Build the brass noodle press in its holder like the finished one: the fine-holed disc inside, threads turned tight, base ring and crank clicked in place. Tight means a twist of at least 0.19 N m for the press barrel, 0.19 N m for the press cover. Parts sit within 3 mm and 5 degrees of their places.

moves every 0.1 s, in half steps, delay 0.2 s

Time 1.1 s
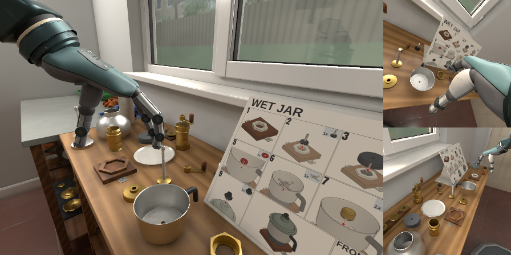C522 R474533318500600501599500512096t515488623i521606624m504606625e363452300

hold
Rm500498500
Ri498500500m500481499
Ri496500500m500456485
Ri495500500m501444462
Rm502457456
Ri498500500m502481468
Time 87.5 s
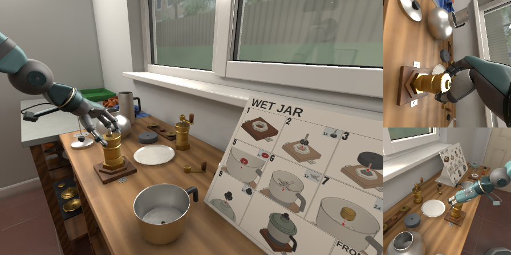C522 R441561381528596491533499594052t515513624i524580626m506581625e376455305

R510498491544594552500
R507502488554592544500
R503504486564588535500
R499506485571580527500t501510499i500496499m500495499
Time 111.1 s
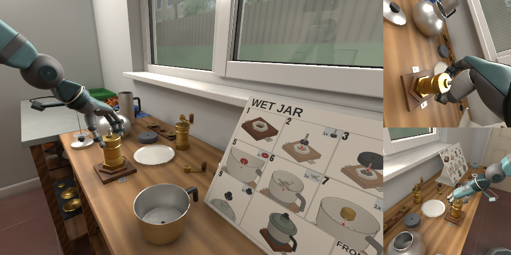C522 R442562381516598492547499588053t514512625i524581625m506580625e377456306

R506500490552592544500
R503502486562588535500t502513499
R501506485570582529500t502510499i499495499m500494499
R499508487569564520500t501504500i500498500m500498500
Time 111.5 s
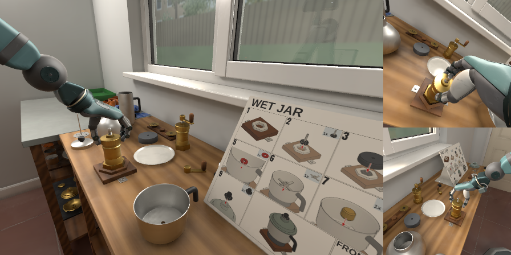C522 R442562381488594531592499538052t514512625i524580626m506579625e377455303

R498506489560544510500t500499500i500501500m500501500
R497504492537524504500t501497500i500504500m500504500
Rt501496500i500505500m500505500
hold
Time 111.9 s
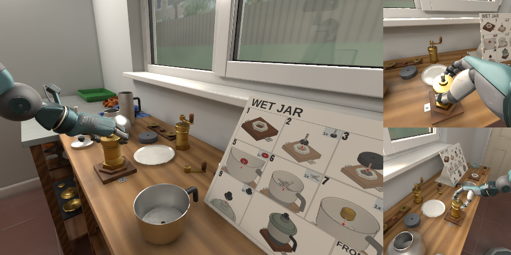C522 R442562380497572569600501503057t514510625i524582626m506582625e378455304

hold
R502498505477486498500
R503494510453468493500t501500500
R502492511439450487500
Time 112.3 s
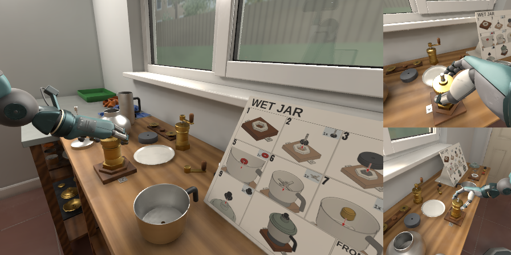C522 R442563380495576565600500507063t514507625i524585626m506585625e378455303

R502494511433434480500
R499494513436424471500
R496496511445418466500
R493498508454416459500
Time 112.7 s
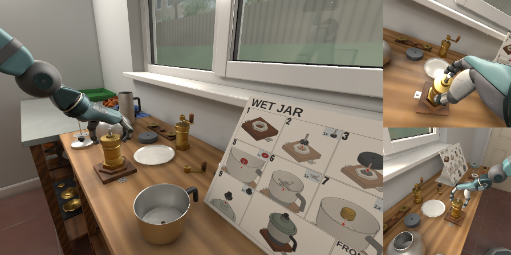C522 R442562381490598519586499551063t515507624i524585626m506585625e378455304

R491500507460414453500
R488502504468416445500
R487504501476420439500t500505500i500497500m500495501
R487504499484436442500
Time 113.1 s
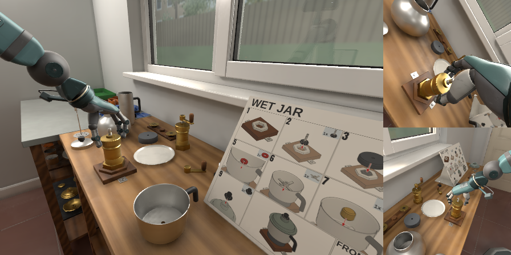C522 R442562381523597491539499592063t515507624i524585626m506585625e377455305

R490504498491456456500i500497500m500495500
R498502499497490490500t500504500i500496500m500499500
R504498501503524525500t500499500i500496500
R510496502511550549500t501500500i499500500
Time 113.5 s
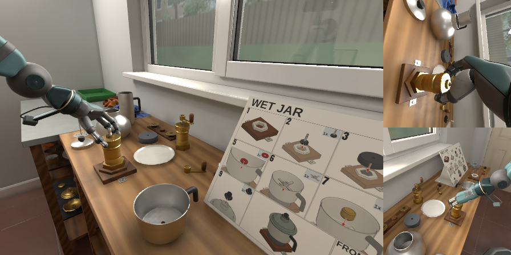C522 R441562381552585496508500600055t515511625i524582626m506581626e375455304

R511496500517566556500t501505500i499499500m500496499
R511498498524574554500t501512499i499497499m500494498
R510498495530578550500t501514498i500494499m500493498
R509498493535578542500
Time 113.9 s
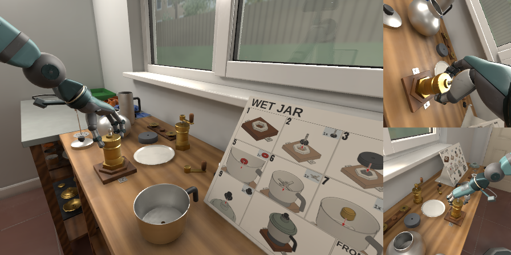C522 R442562381513599493551499586054t515512625i524581626m506580625e378456306

R505500491541576537500t502514498i500494499m500492499
R504502489550576532500
R502502488555572525500t502510500i499495500m500494500
R500504489553558518500t501503500i499499500m500498500
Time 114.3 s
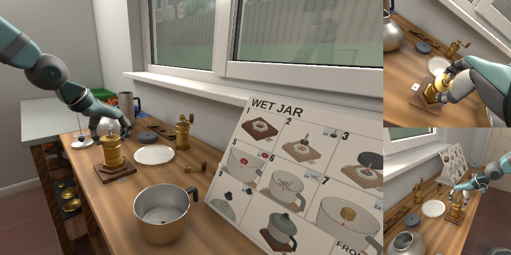C522 R442562381488596524590499544052t514513624i524580625m506580625e378455304

R499504491542540512500t500499500i500501500m500501500
R501502498507508503500t500497500i500504500m500503500
R502498505472476494500t500496500i500505500m500505500
R500496511453450484500
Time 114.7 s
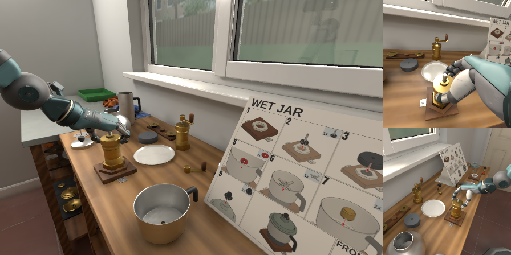C522 R442562380491585551598500518056t514511624i524582625m506582625e377455303

R500496511445436476500i500502500m500502500
R498496510447428471500t501499500
R494498510453424467500
R490498509462422460500m500501500
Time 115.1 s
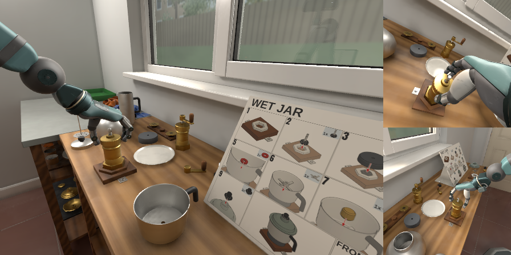C522 R442562381492599512581499558062t514508624i524586625m506585625e378456305

R490500505468422455500
R489502502473424449500
R489504502479428443500t501505500i499495500m501495500
R490504498487442446500
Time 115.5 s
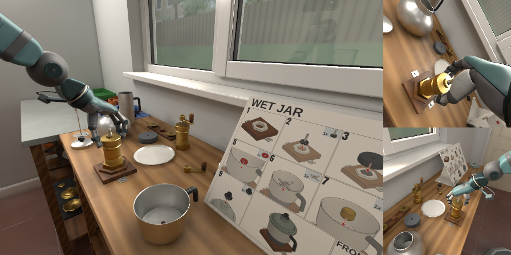C522 R442562381526596491535499594063t515508624i524586625m506586625e377455305

R491504496492460458500t500505500i500495500
R498500499498492493500t500505500i501500500m500495500
R505498504504524527500t500503500i500498500m500499500
R509496504511550549500t500508500i499496500m500496500
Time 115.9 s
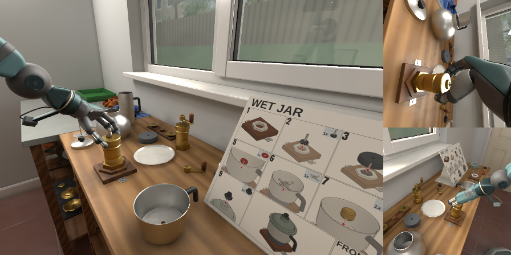C522 R441562381552585496508500600055t515512624i524582625m507582625e375455304

R511496500516566558500t501513499i499494500m499495499
R511498498524574554500m499494499
R510498495531578548500t502514498i500493499m500493498
R509498493535578542500t503514498m500493499
